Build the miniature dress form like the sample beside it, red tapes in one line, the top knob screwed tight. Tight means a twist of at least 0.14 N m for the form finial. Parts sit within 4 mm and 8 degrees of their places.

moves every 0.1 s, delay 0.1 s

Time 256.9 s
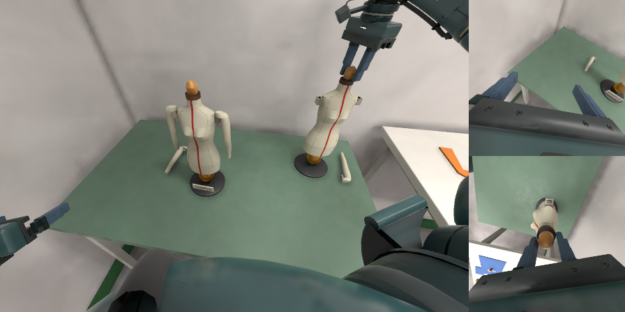C545 R578552383498600501455498589036e599523315 L387597300477557579596500528110e409606194 E479545

R500500500500446499500
R500500500500465499500
R500500500500486500500
hold
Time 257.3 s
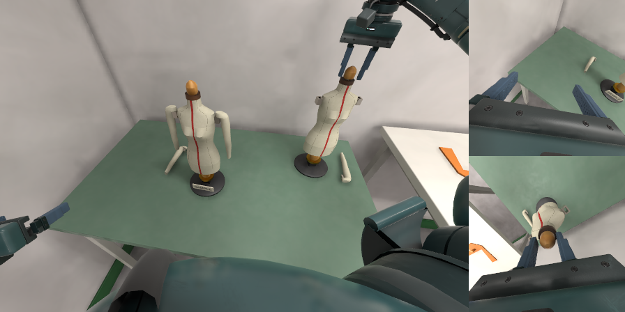C545 R578552383499600501412499547036e599523315 L387597300477557579596500528110e409606194 E479545

R501500500500500500482
R500500500
R500501500
hold
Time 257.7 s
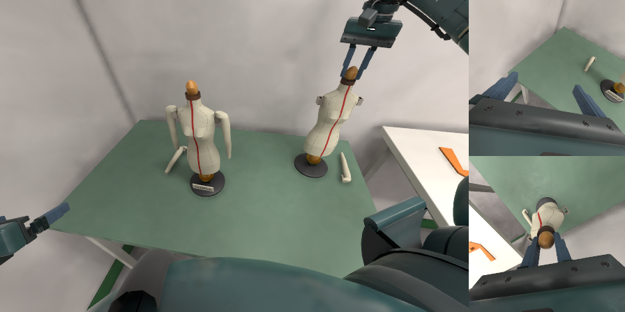C545 R579552383499600501412498547027e599523315 L387597300477557579596500528110e409606194 E479545

hold
hold
R500501500500523500500e500498500
R500501500500547500500
R500501500500558500500
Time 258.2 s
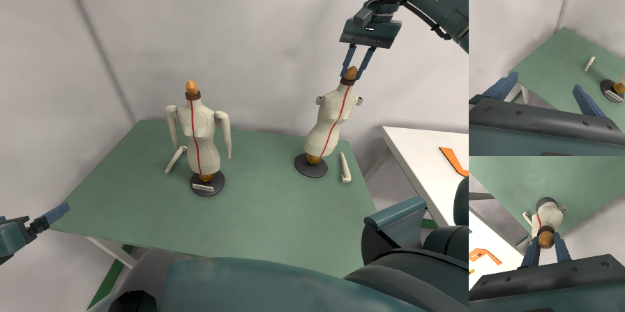C545 R579552383499600501423498564027e599523315 L387597300477557579596500528110e409606194 E479545

R500501500500558501500
R500501501500558501500e500497499
R500501501500558500500
R500501500501558500500
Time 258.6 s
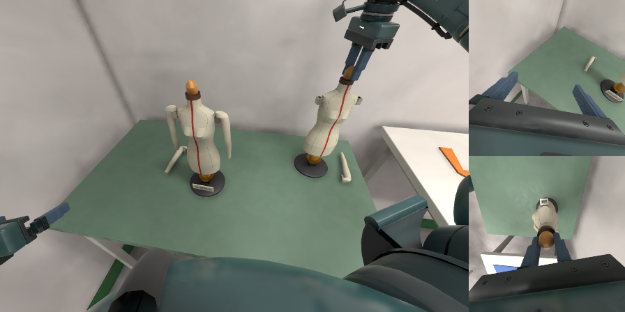C545 R579552383499600501496499600027e599523315 L387597300477557579596500528110e409606194 E479545

R500500500501559500500
R501500501501559500500
R500500501500558500500
R500500501500558500500
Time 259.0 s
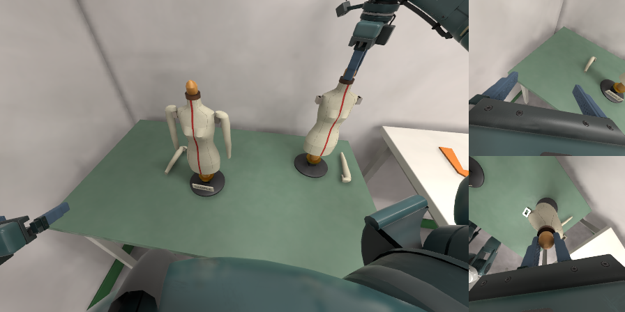C545 R579552383498600501571501570027e599522315 L387597300477557579596500528110e409606194 E479545

R500500500501558500500e502498498
R500500500501559500500
R500500500500558500500
R500500501500558500500
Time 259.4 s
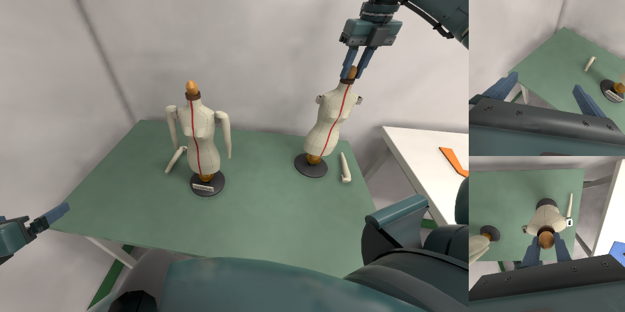C545 R578552383498600501600502494027e599522315 L387597300477557579596500528110e409606194 E479545

R500500500500558500500
R500500500500559500500
R501500500500556500500e500497499
R500500500500543500500
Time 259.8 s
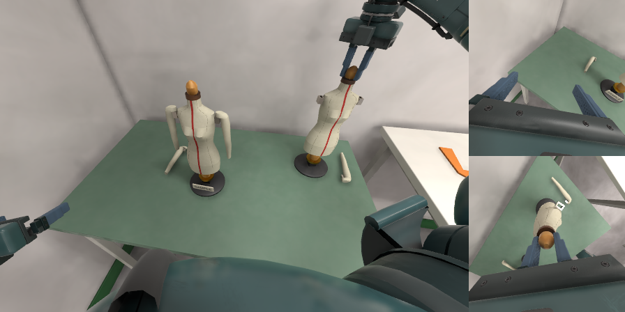C545 R578552383499600501563502422027e599523315 L387597300477557579596500528110e409606194 E479545

R500500500500529500500
R500500500500521500500
R500500500500519500500
R500500500501519500500
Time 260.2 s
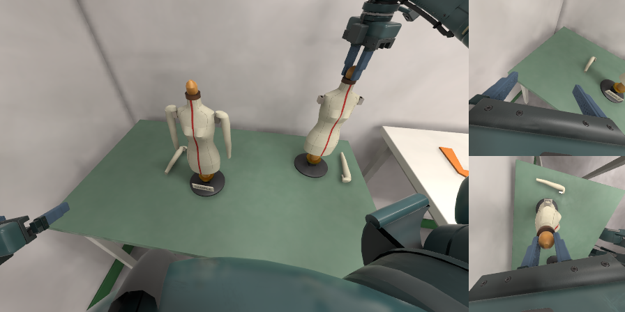C545 R578552383499600501526501403027e599522315 L387597300477557579596500528110e409606194 E479545

R500500500501522500500
R501500501500535500500
R500500501500545500510
R500500500500533500500
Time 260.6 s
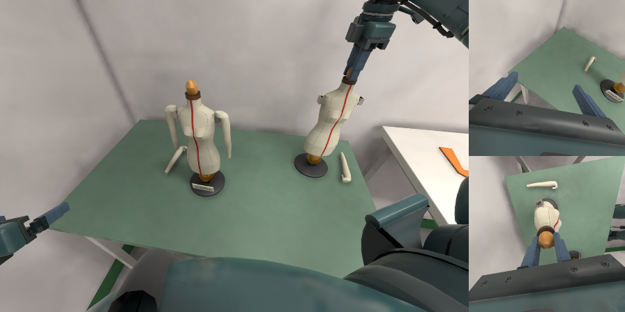C545 R579552383499600501485500401027e599522315 L387597300477557579596500528110e409606194 E479545

R500500500501514500500
hold
R500500500500496500500
R500500500500476500500
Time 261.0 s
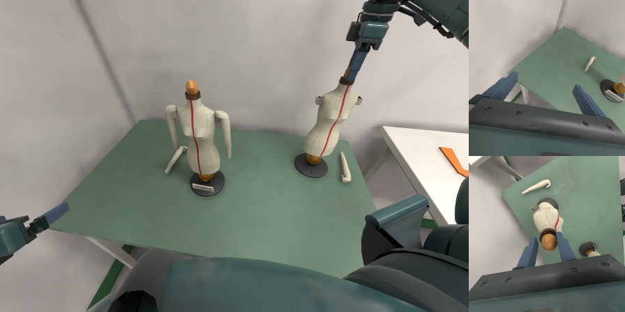C545 R578552383499600502464501407037e599522315 L387597300477557579596500528110e409606194 E479545

R500500500500456500500e500497499
R500500500500444499500
R500500500500442499500
R500500500500441500500
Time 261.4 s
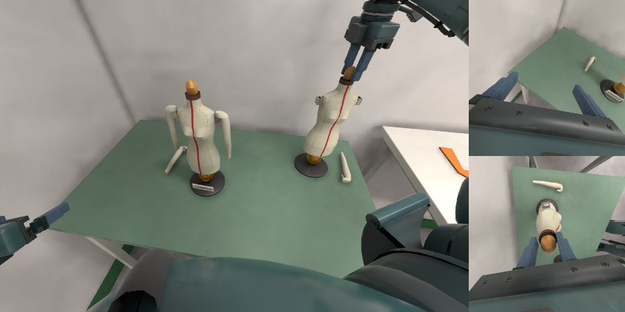C545 R579552383499600501526502403037e599521315 L387597300477557579596500528110e409606194 E479545

R500500500500442500500
R500500500500442500500
R500500500500442500500
R500500500500442500500
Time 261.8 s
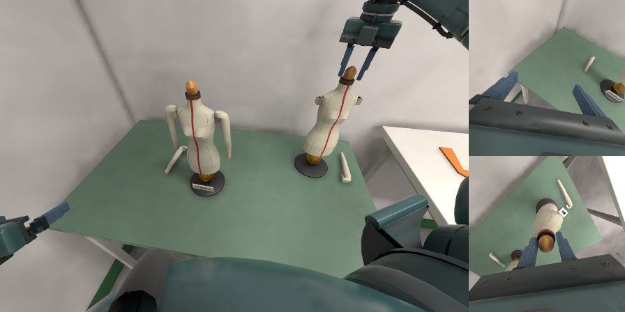C545 R578552383499600501584502445037e599522315 L387597300477557579596500528110e409606194 E479545

R500500500500442500500e500498499
R500500500500442500500
R500500500500442500500
R500500500500441499500
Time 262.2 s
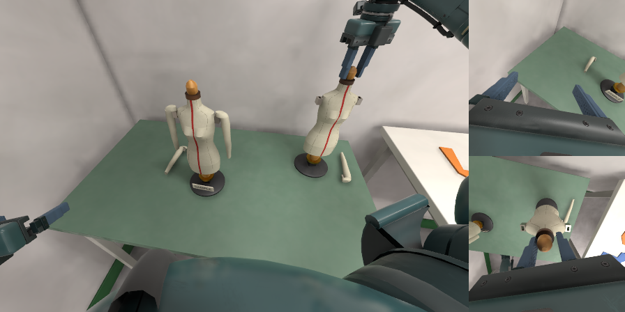C545 R579552383498600501594501535037e599522315 L387597300477557579596500528110e409606194 E479545

R500500500500441500500
R500500500500441500500
R500500500500442500500
R500500500500442500500e501499498
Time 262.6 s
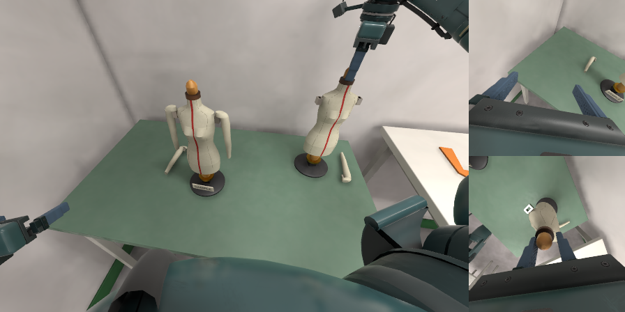C545 R579552383499600501537499593037e599523315 L387597300477557579596500528110e409606194 E479545

R500500500500442500500
R500500500500442500500
R500500500500441500500
R500500500500441500500
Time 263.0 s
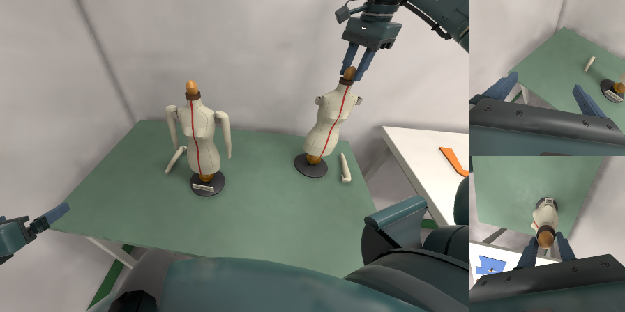C545 R579552383499600501456498590037e599523315 L387597300477557579596500528110e409606194 E479545

R500500500500446500500
R500500500500465500500
hold
hold
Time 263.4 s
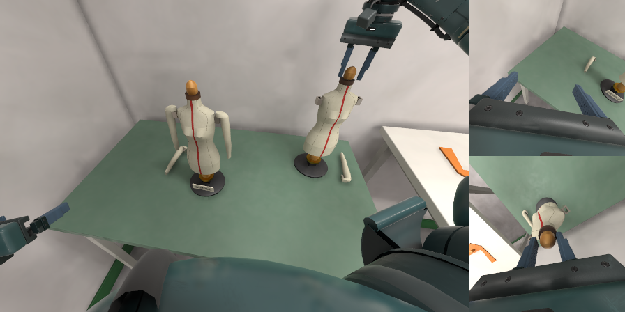C545 R579552383498600501412498547037e599523315 L387597300477557579596500528110e409606194 E479545

R500500500500500500482
R500501500
hold
hold
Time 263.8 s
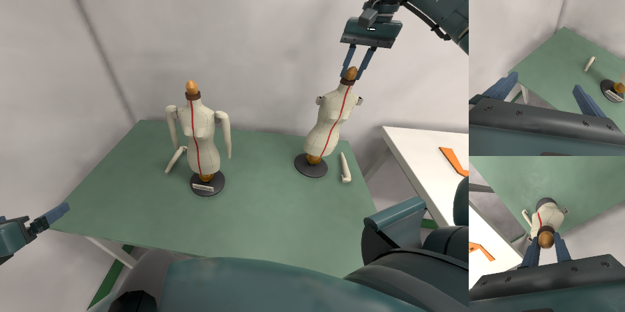C545 R579552383498600501411498546027e599523315 L387597300477557579596500528110e409606194 E479545

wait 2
R500501500500523500490e500497500
R500501500500547500500
R500501500500558500500
R500501500500558500500
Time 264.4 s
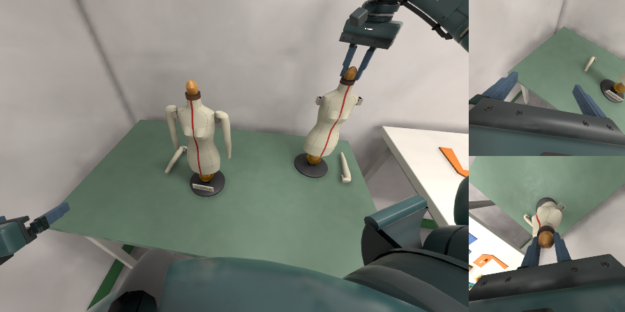C545 R579552383499600501431498572026e599523315 L387597300477557579596500528110e409606194 E479545

R500501501500558500500
R500501501500558500500
R500501501500558500500e500498499
R501501500501559500500
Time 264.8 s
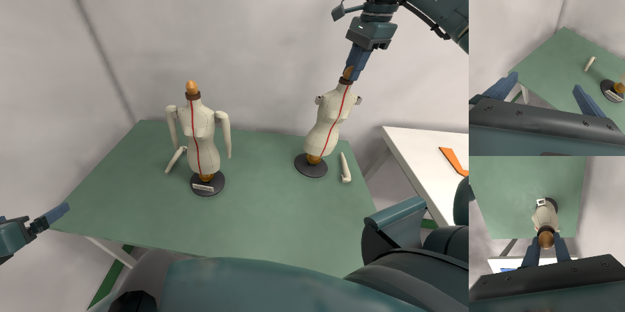C545 R578552383499600501506499600026e599523315 L387597300477557579596500528110e409606194 E479545

R501501500501559500500
R500501501501556500500
R500501501500543500500
R500501501500529500500
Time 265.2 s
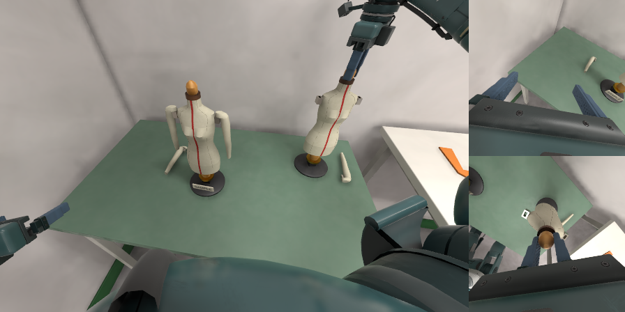C545 R579552383499600501577501564026e599523315 L387597300477557579596500528110e409606194 E479545

R500501501501521500500
R500501500501519500500e502498498
R500501500500519500500
R501501501500522500500
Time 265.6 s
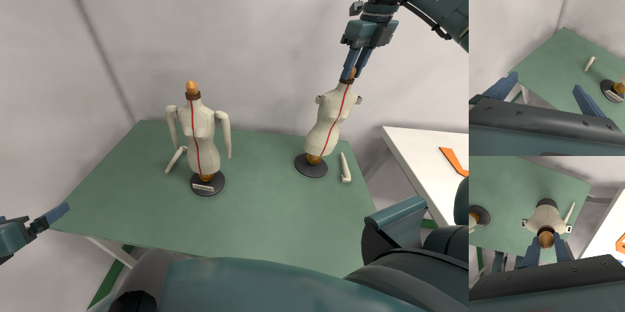C545 R578552383498600501595501532026e600523315 L387597300477557579596500528110e409606194 E479545

R501500501500535500500
R501500500500549500500
R500500500500556500500
R500500500500555500500
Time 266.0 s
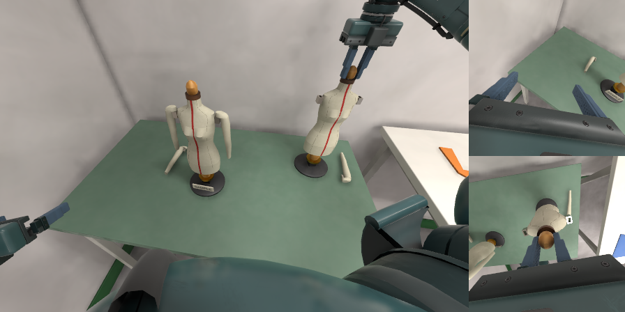C545 R579552383498600501599502484026e599522315 L387597300477557579596500528110e409606194 E479545

R500500500500543500500e500497499
R500500500500529500500
R500500500500521500500
R500500500500520500500
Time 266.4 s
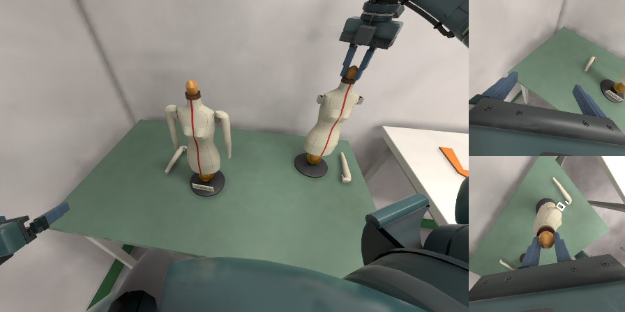C545 R579552383498600501571502429026e599522315 L387597300477557579596500528110e409606194 E479545

R500500500500519500500
R500500500500521500500
R500500500500535500500
R500500500500549500500
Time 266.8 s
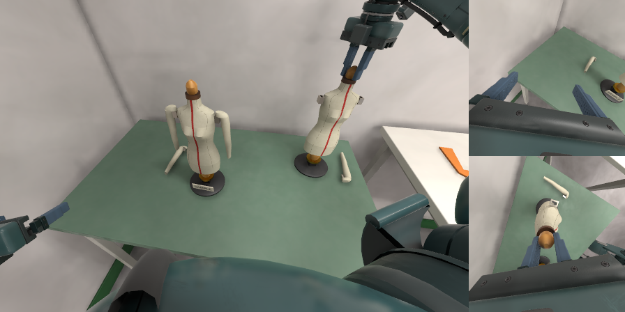C545 R579552383498600501547502412026e599522315 L387597300477557579596500528110e409606194 E479545

R500500500500556500500
R500500501500554500510
R500500501500535500500e500498499
R500500500501515500500
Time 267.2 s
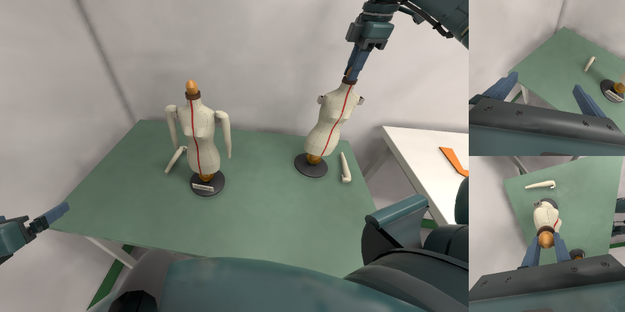C545 R578552383499600501477500403028e599522315 L387597300477557579596500528110e409606194 E479545

hold
R501500500500500500500
hold
R500500500500495500500
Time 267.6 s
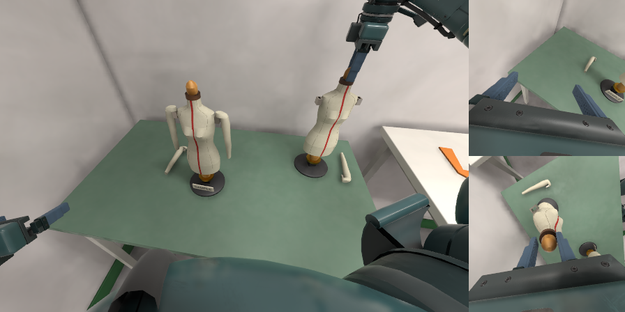C545 R579552383499600501464501407036e600522314 L387597300477557579596500528110e409606194 E479545

R499500500500476500500
R500500500500456500500
R500500500500445500500
R500501500500442499500
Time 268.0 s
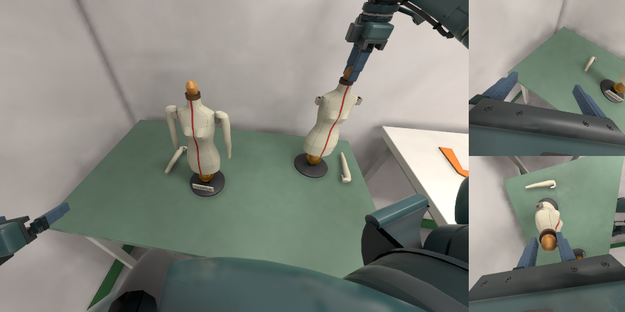C545 R578552383498600501495501400036e599522315 L387597300477557579596500528110e409606194 E479545

R500500500500442499500e500498499
R500500500500442500500
R500499500500441500500
R500501500500442500500
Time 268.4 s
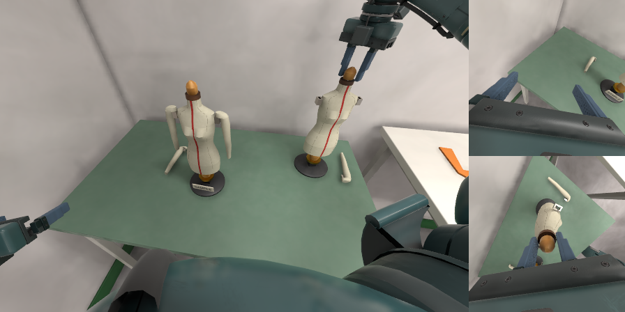C545 R578552383499600501570502429036e599522315 L387598300477557579596500528110e409606194 E479545

R500501500500442500500
R500500500500442500500
R500499500500441500500
R500500500500441500500
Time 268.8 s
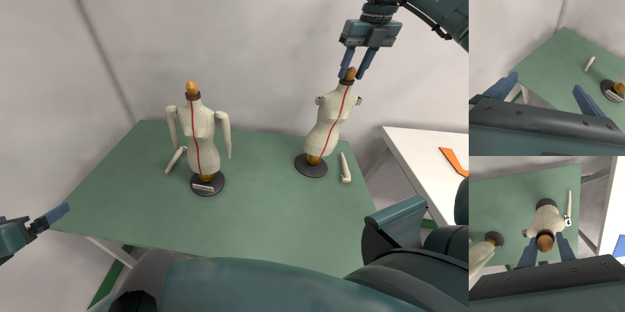C545 R579553383499600501600501504036e599523315 L387598300477557579596500528110e409606194 E479545

R500500500500442500500e500498499
R500500500500442500500
R500499500500442500500
R500500500500442500500
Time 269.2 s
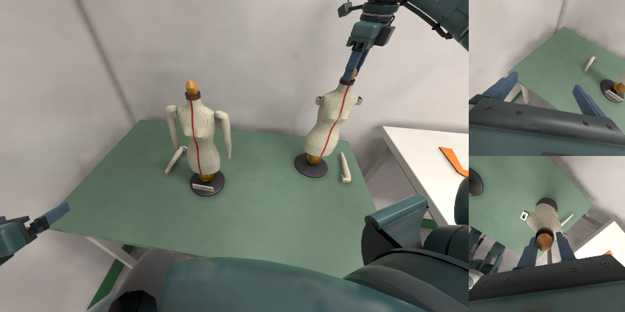C545 R579553383499600501571500570036e599522315 L387598300477557579596500528110e409606194 E479545

R500501500500442500500
R500500500500441500500
R500500500500441500500
R500500500500442500500e500497499
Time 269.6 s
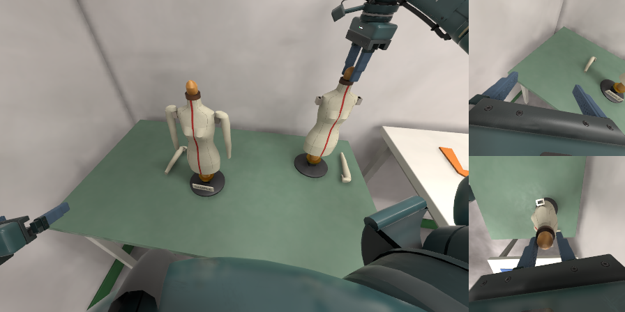C545 R579552383499600501486499599036e599523315 L387597300477557579596500528110e409606194 E479545

R500500500500442500500
R500500500500446500500
R500500500500465500500
R500500500500486500500
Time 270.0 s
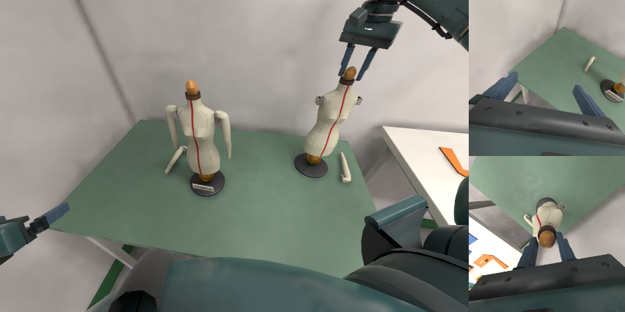C545 R579552383499600501418498557036e599523315 L387597300477557579596500528110e409606194 E479545

hold
R500500500500500500482
hold
R500501500
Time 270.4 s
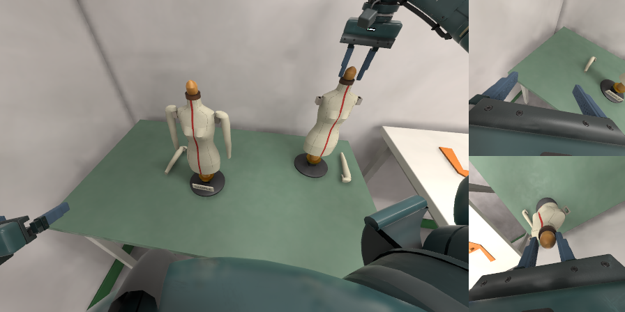C545 R579552383499600501412498547030e599523315 L387597300477557579596500528110e409606194 E479545

hold
hold
hold
R500501500500523500500
R500501500500546500500
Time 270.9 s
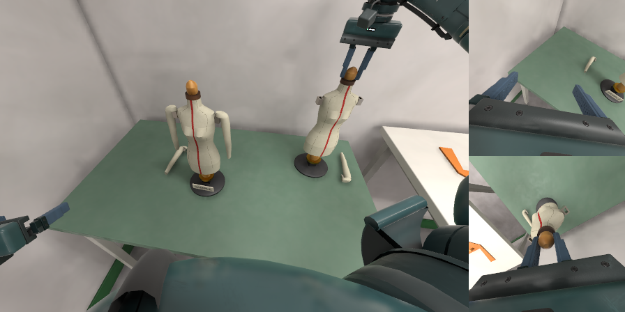C545 R579552383499600501412498547027e599523315 L387597300477557579596500528110e409606194 E479545

R500501500500558500500
R500501501500558500500
R500501501500558500500e500498499
R500501500501559500500
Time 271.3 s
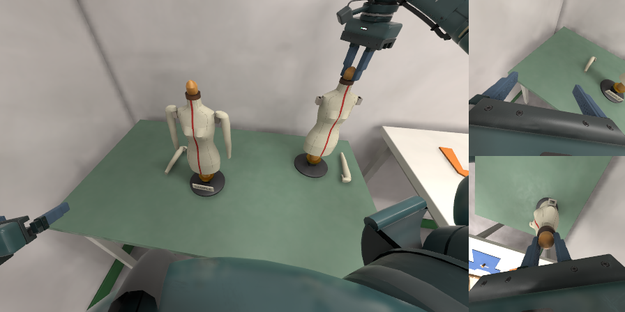C545 R578552383499600501456499590027e599523315 L387597300477557579596500528110e409606194 E479545

R501501500501559500500
R501501501501559500500
R500501501500558500500
R500501501500558500500
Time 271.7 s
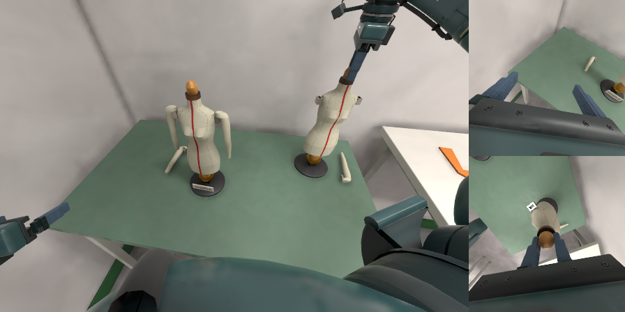C545 R579553383498600501546500589027e599523315 L387597300477557579596500528110e409606194 E479545

R500500501501558500500e501497498
R500500501501559500500
R500500500500558500500
R500500500500558500500
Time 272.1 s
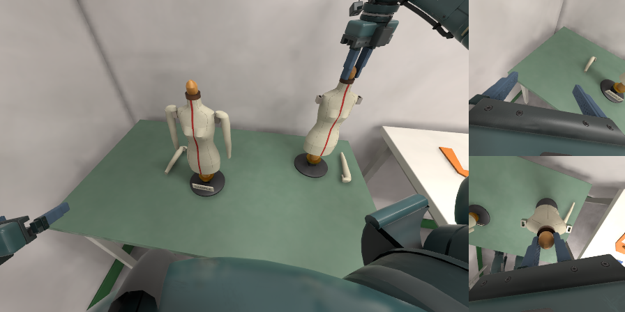C545 R578552383498600501597501525027e599522315 L387597300477557579596500528110e409606194 E479545

R501500500500559500500
R501500500500559500500
R500500500500558500500
R500500500500558500500e500497500
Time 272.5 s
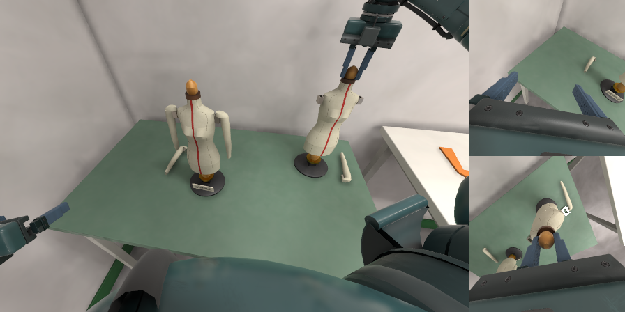C545 R579552383498600501584502445027e599522315 L387597300477557579596500528110e409606194 E479545

R500500500500558500500
R500500500500556500500
R500500500500543500500
R500500501501529500500
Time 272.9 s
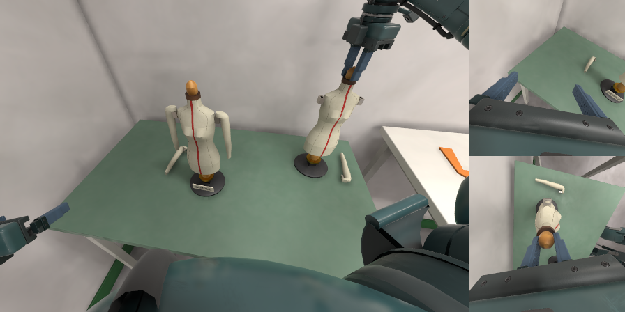C545 R579553383498600501517501402027e599522315 L387597300477557579596500528110e409606194 E479545

R500500501501521500500
R500500500500520500500
R500500500500519500500
R500500500500518500510
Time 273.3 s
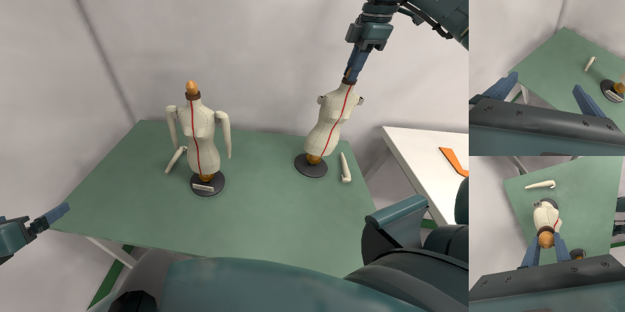C545 R578553383498600501481501402027e599522315 L387597300477557579596500528110e409606194 E479545

R501500500500511500500
hold
R500500500
R500500500501496500500
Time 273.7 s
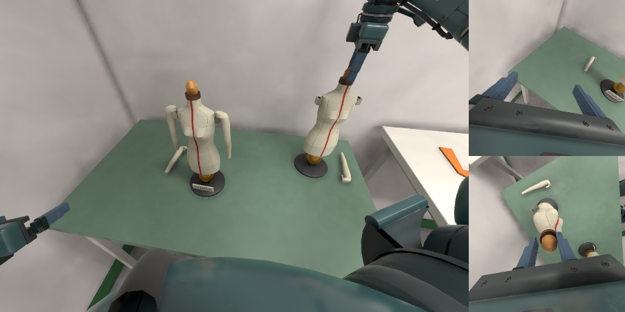C545 R579553383499600501465500406037e599522315 L387597300477557579596500528110e409606194 E479545

R500500500500477500500e500497499
R500500500500456500500
R499500500500444500500
R500500500500442500500
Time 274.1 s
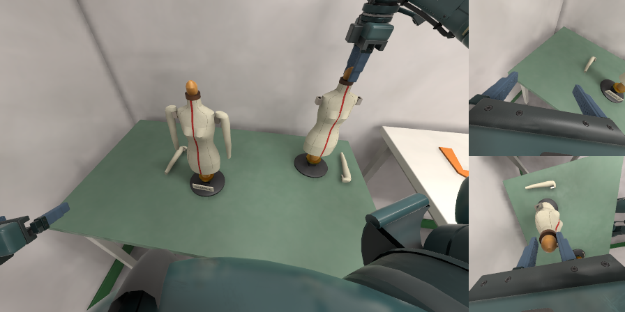C545 R579553383499600501495501400037e599522315 L387597300477557579596500528110e409606194 E479545

R500500500500442500500
R500500500500442499500
R500500500501442499500
R500500500500442500500e500497499
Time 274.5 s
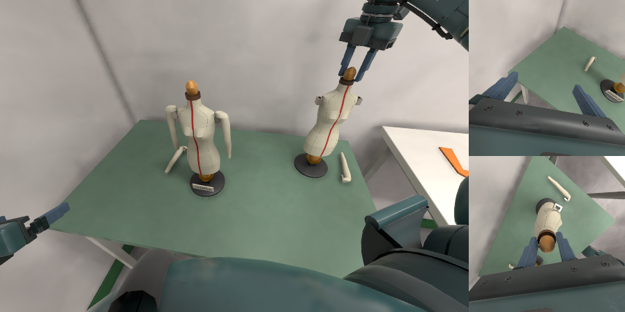C545 R579553383499600501570502429037e599522315 L387597300477557579596500528110e409606194 E479545

R500500500500441500500
R500499500500441500500
R500500500500441500500
R500501500500442500500
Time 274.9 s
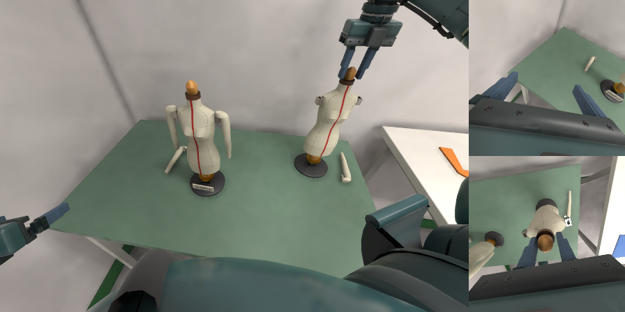C545 R578552383499600501600501505037e600522315 L387597300477557579596500528110e409606194 E479545

R500501500500442500500
R500500500500442500500
R500500500500442500500
R500500500500442500500
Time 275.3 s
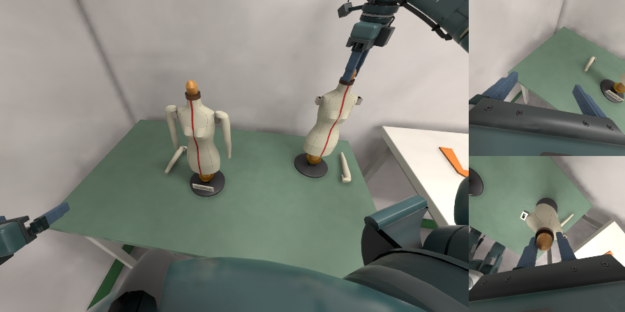C545 R579553383499600501564500577037e600523315 L387597300477557579596500528110e409606194 E479545

R500500500500441500500e500497499
R500500500500442500500
R500499500500442500500
R500500500500442499500
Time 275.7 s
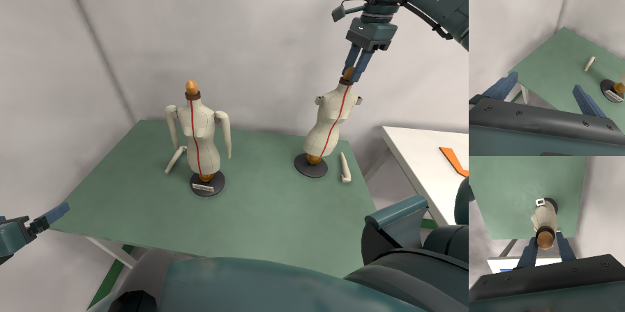C545 R579553383498600501496499600037e599522315 L387597300477557579596500528110e409606194 E479545

R500500500500442500500
R500500500500445500500
R500500500500465500500
R500500500500486500500
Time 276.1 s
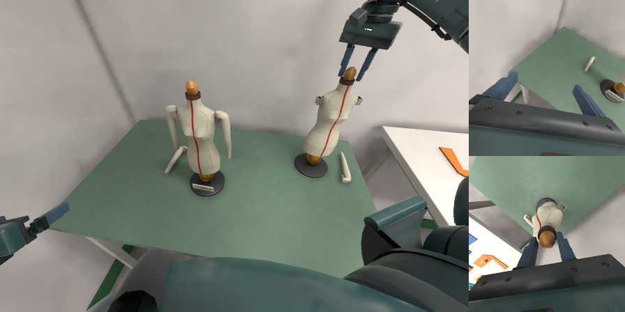C545 R579553383499600501418498557037e599523315 L387597300477557579596500528110e409606194 E479545

hold
R500500500500500500482
hold
R500501500
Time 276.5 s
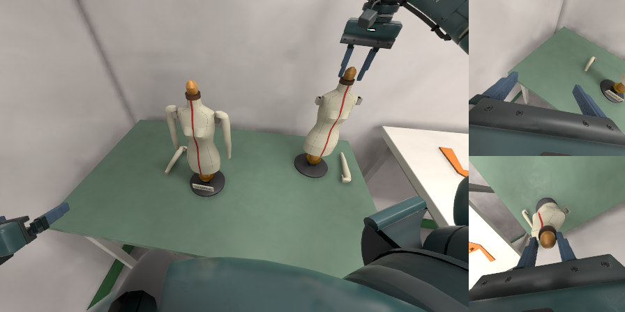C545 R579553383499600501411498546033e599523315 L387597300477557579596500528110e409606194 E479545

hold
hold
hold
R500501501500523500490
R500501501500547500500
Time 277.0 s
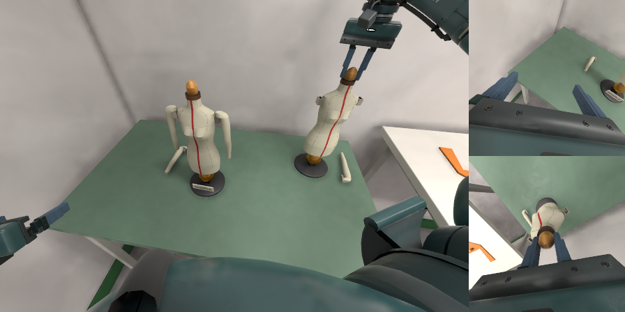C545 R579553383499600501412498547027e599523315 L387597300477557579596500528110e409606194 E479545

R500501500500558500500e501497498
R500501500500558500500
R500501500500559500500
R500501501500559500500
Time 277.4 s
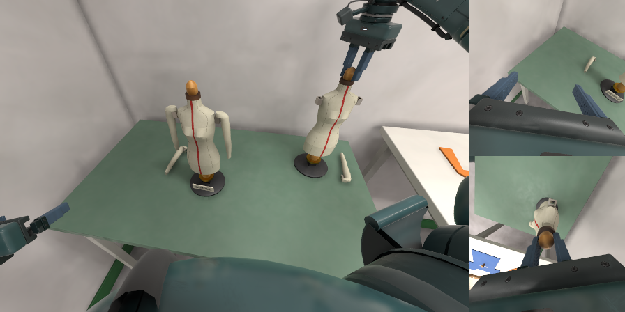C545 R579553383499600501465499594027e599523315 L387597300477557579596500528110e409606194 E479545

R500501501501558500500
R500501500501558500500
R501501500501558500500
R501501501500558500500e500497499
